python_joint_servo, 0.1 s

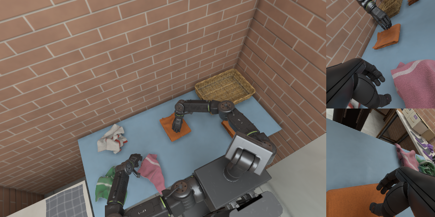R joints 76 10 -99 58 114 -74 -96, 511 0 90, 11 -9 -99, -73 68 -14, 27, tips 13 20 104, 17 59 105, 4 59 105, -10 60 102, -23 61 92. L joints 59 94 -85 117 101 -33 -35, 390 356 143, 0 0 -100, -70 71 0, 26, tips 13 -20 104, 18 -58 105, 3 -59 105, -11 -59 102, -24 -60 92. Torso joints 780. Base. Camera -11 277 1328, 50 -17 -85, -42 -90 -7
right.servo_j([1.328, 0.178, -1.723, 1.015, 1.996, -1.284, -1.680])
right.gripper.move(0.027)
right.move_thumb(0.013, 0.020, 0.104)
right.move_index(0.017, 0.059, 0.105)
right.move_middle(0.004, 0.059, 0.105)
right.move_ring(-0.010, 0.060, 0.102)
right.move_little(-0.023, 0.061, 0.092)
left.servo_j([1.032, 1.647, -1.480, 2.047, 1.770, -0.574, -0.612])
left.gripper.move(0.026)
left.move_thumb(0.013, -0.020, 0.104)
left.move_index(0.018, -0.058, 0.105)
left.move_middle(0.003, -0.059, 0.105)
left.move_ring(-0.011, -0.059, 0.102)
left.move_little(-0.024, -0.060, 0.092)
torso.move(0.780)
base.move(0.000, 0.000, 0.000)

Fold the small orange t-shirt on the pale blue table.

right.servo_j([1.366, 0.156, -1.802, 1.070, 1.986, -1.305, -1.790])
right.move_thumb(0.013, 0.019, 0.104)
right.move_little(-0.023, 0.062, 0.092)
left.servo_j([1.033, 1.648, -1.479, 2.049, 1.771, -0.576, -0.610])
torso.move(0.779)
